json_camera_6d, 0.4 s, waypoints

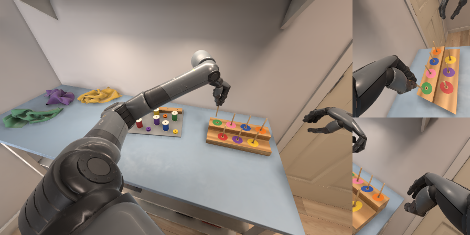R 526 28 540, -18 37 91, 7 -92 38, 23, tips 17 27 123, 25 66 125, 6 66 125, -14 67 121. L 202 -70 647, 4 80 59, -85 34 -40, 0, tips 17 -39 123, 24 -51 125, 6 -52 124, -13 -40 64. Base. Head 41 40. Camera 548, 0 -77 -64
{"right": {"position": [0.526, 0.028, 0.540], "rotation": [-0.981, -0.135, -0.141, 0.072, -0.921, 0.383], "gripper": 0.023, "thumb": [0.017, 0.027, 0.123], "index": [0.025, 0.066, 0.125], "middle": [0.006, 0.066, 0.125], "ring": [-0.014, 0.067, 0.121]}, "left": {"position": [0.202, -0.070, 0.647], "rotation": [0.522, 0.489, -0.699, -0.852, 0.340, -0.398], "gripper": 0.000, "thumb": [0.017, -0.039, 0.123], "index": [0.024, -0.051, 0.125], "middle": [0.006, -0.052, 0.124], "ring": [-0.013, -0.040, 0.064]}, "base": [0.000, 0.000, 0.000], "head": [0.715, 0.697]}

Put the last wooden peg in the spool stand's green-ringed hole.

{"right": {"position": [0.525, 0.028, 0.540], "rotation": [-0.981, -0.135, -0.141, 0.072, -0.921, 0.382], "gripper": 0.022, "thumb": [0.017, 0.027, 0.123], "index": [0.025, 0.066, 0.125], "middle": [0.006, 0.066, 0.125], "ring": [-0.015, 0.067, 0.121]}, "left": {"position": [0.214, -0.048, 0.661], "rotation": [0.523, 0.488, -0.699, -0.851, 0.345, -0.395], "gripper": 0.001, "thumb": [0.017, -0.041, 0.123], "index": [0.024, -0.049, 0.124], "middle": [0.006, -0.051, 0.124], "ring": [-0.013, -0.040, 0.065]}, "base": [0.000, 0.000, 0.001], "head": [0.714, 0.697]}
